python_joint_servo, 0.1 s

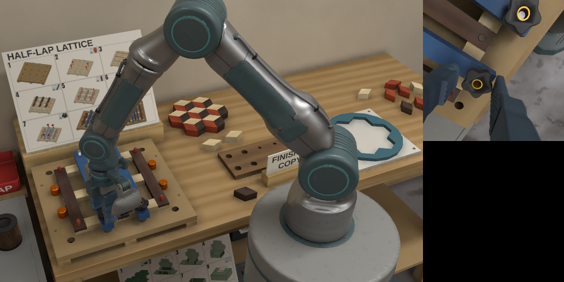R joints -56 39 111 0 30 -51, 317 424 98, 0 0 -100, -96 -29 0, 47. Torso joints 298. Base. Camera -655 604 1077, 72 -34 -60, -41 -91 2
arm.servo_j([-0.977, 0.684, 1.936, -0.001, 0.516, -0.884])
arm.gripper.move(0.047)
torso.move(0.298)
base.move(0.000, 0.000, 0.000)

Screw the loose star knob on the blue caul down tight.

arm.servo_j([-0.959, 0.678, 1.950, 0.000, 0.511, -1.384])
